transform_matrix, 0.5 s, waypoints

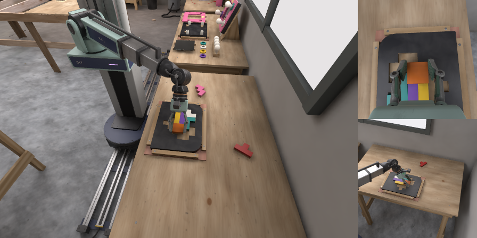R 501 546 49, 58 1 -81, 0 -100 0, 50. Camera 977 604 642, -67 -8 -74, -11 99 0
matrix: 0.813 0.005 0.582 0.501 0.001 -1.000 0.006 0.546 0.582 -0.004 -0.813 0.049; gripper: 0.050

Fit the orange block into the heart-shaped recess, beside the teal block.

matrix: 0.813 0.005 0.582 0.501 0.002 -1.000 0.006 0.546 0.582 -0.003 -0.813 0.044; gripper: 0.060
